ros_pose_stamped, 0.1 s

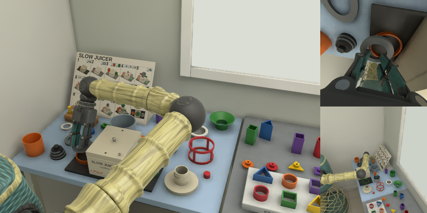R 627 78 82, -47 8 -88, -15 -99 -1, 32. Base. Camera -293 -594 926, 80 28 -53, 32 -95 -1
pose: {position: {x: 0.6266, y: 0.0783, z: 0.0822}, orientation: {x: -0.967, y: 0.074, z: 0.243, w: 0.021}}
gripper: {position: 0.0317}
base: {forward: 0.0000, left: 0.0000, turn_left: 0.000}

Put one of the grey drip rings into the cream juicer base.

pose: {position: {x: 0.6191, y: 0.0556, z: 0.0746}, orientation: {x: -0.970, y: 0.012, z: 0.243, w: 0.001}}
gripper: {position: 0.0319}
